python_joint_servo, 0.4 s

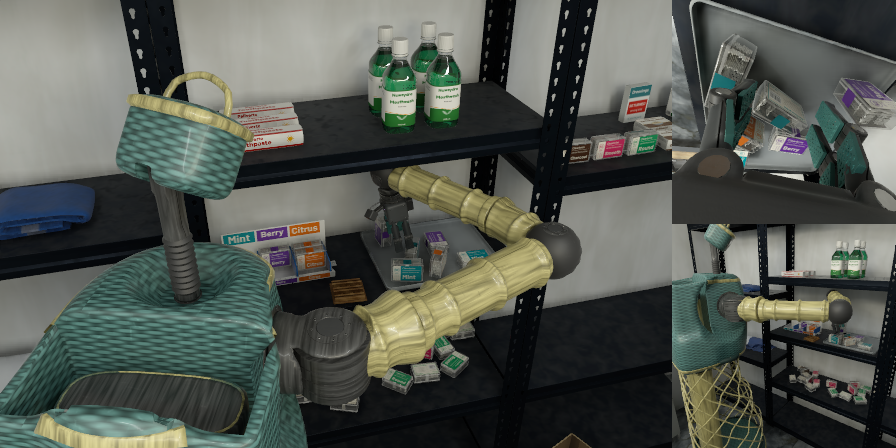R joints 92 55 88 106 -104 -89 -57, 780 -311 103, 21 -15 -97, 93 33 15, 69. Torso joints 742. Base. Camera -702 -350 1046, 85 12 -52, 13 -99 -3
arm.servo_j([1.613, 0.954, 1.541, 1.842, -1.808, -1.555, -1.004])
arm.gripper.move(0.069)
torso.move(0.742)
base.move(0.000, 0.000, 0.000)

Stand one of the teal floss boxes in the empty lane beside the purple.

arm.servo_j([1.641, 1.018, 1.491, 1.731, -1.826, -1.617, -1.178])
torso.move(0.740)
